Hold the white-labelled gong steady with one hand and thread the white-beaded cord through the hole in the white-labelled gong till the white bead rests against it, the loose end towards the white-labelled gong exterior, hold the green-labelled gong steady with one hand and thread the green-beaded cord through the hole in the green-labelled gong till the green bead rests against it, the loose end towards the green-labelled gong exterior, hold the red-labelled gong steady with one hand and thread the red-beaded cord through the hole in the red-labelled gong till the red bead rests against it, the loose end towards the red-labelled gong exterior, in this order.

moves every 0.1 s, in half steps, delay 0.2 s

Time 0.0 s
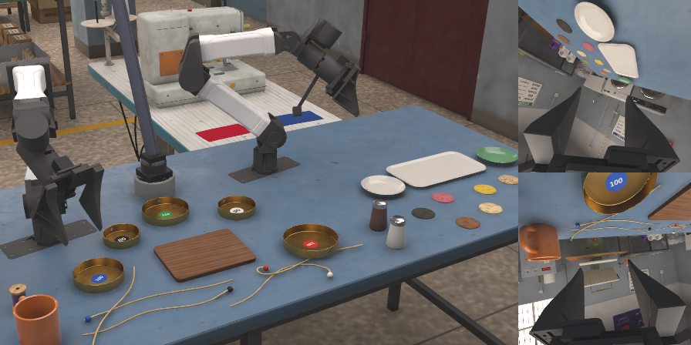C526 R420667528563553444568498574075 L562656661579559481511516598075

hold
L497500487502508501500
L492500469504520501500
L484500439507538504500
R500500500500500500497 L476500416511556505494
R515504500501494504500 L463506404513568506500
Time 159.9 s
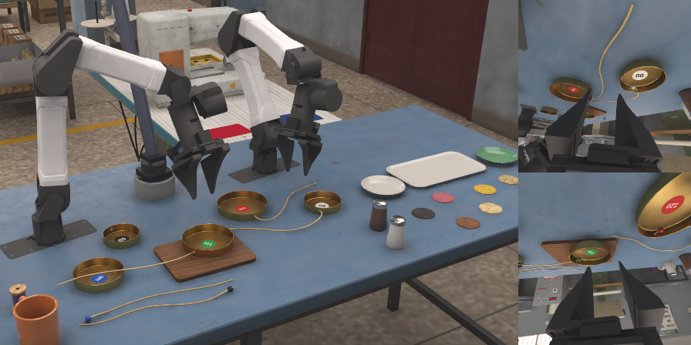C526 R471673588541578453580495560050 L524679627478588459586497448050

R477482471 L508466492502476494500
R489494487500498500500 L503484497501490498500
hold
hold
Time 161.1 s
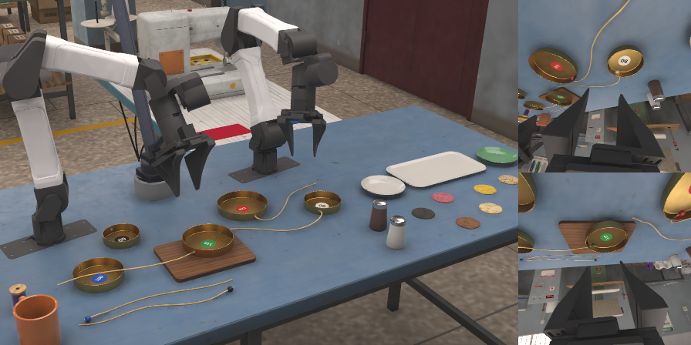C526 R465668579542578454578495563050 L527669624493590457596494472050

done
